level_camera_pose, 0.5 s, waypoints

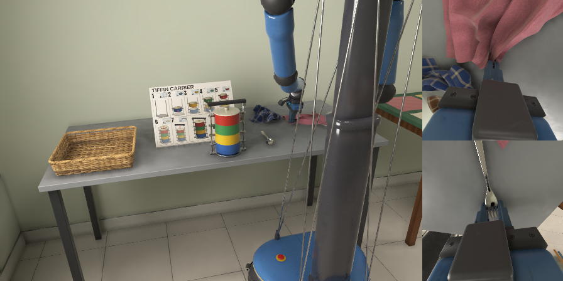R 656 696 1590, 0 100 0, 81 0 59, 24. L 418 695 1749, -5 97 22, 19 22 -96, 2. Base. Camera 715, -2 42 91, 100 4 0
R664674648500600500581500559024 L604674687495597522519522404002 B500500500

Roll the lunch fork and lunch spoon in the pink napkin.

R667674645500600500578500563000 L604674688494596526519526405000
